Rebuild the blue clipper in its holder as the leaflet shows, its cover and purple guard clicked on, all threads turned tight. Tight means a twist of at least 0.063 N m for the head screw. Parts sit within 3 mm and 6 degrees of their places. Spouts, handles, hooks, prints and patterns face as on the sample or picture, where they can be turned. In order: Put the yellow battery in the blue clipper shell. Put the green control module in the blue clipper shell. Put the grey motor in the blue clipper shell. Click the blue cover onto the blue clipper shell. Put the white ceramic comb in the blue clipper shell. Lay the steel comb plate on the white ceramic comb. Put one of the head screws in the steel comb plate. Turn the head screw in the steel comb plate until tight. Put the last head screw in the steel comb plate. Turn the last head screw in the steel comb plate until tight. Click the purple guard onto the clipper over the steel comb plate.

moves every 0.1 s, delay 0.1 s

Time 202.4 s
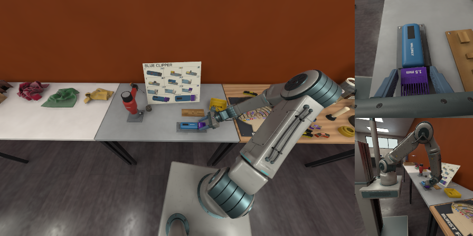C554 R536673360427568501502500600060e595557316

R508464499
R514452499
R518444499
R517445499
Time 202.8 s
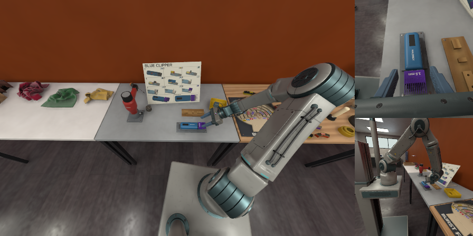C554 R539660360427569502502500600060e591547310

R514457499
R510471500
R505486500
hold
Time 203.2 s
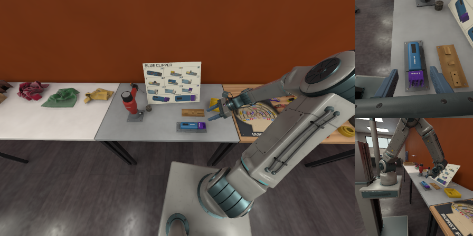C554 R545643360427569502502500600060e584537300

hold
R500500500
hold
hold
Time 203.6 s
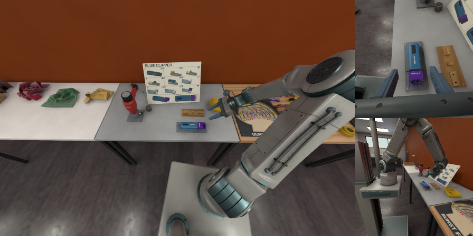C554 R546641360427568502502500600060e584536299

hold
hold
hold
hold
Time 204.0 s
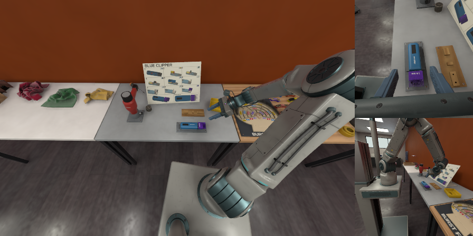C554 R546641360427568502502500600060e584536299

done
